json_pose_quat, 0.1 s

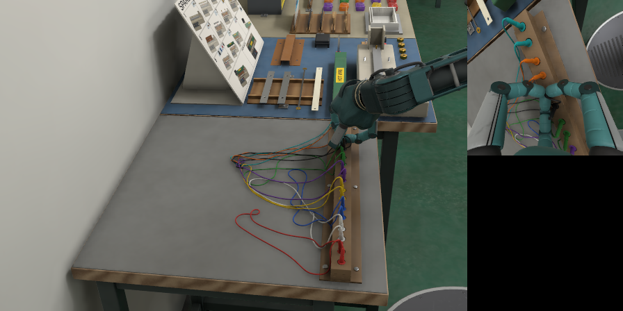R 365 -85 30, 23 -34 -91, -50 76 -41, 2, tips 0 -9 136, 9 5 136, -7 4 135. Base. Camera 388 979 677, 17 -82 -54, -99 -16 -6
{"arm": {"position": [0.365, -0.085, 0.030], "rotation": [0.064, -0.279, 0.937, -0.199], "gripper": 0.002, "thumb": [0.000, -0.009, 0.136], "index": [0.009, 0.005, 0.136], "middle": [-0.007, 0.004, 0.135]}, "base": [0.000, 0.000, 0.000]}

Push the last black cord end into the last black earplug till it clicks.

{"arm": {"position": [0.360, -0.080, 0.028], "rotation": [0.062, -0.281, 0.937, -0.199], "gripper": 0.000, "thumb": [0.000, -0.005, 0.133], "index": [0.003, 0.002, 0.131], "middle": [-0.002, 0.001, 0.131]}}
